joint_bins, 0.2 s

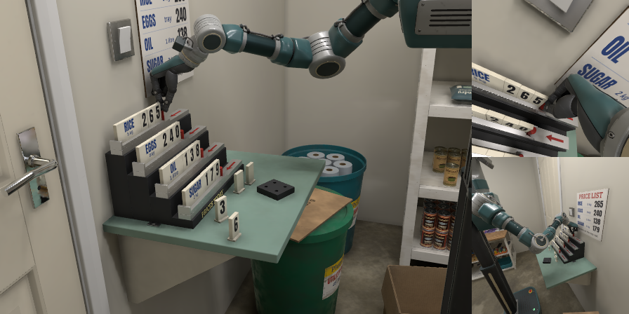R joints 41 24 -41 90 17 -71 50, 661 -91 1016, 14 12 -98, 98 -16 12, 0, tips 14 39 125, 17 50 125, 6 44 74, -10 40 65, -22 39 59. Torso joints 844. Base. Camera 128 951 1331, 29 -88 -37, -95 -30 -4

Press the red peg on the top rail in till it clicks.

126 128 128 127 127 130 128 0 128 128 128 128 128 128 128 128 128 128 128 128 128 128 128 128 128 128 128
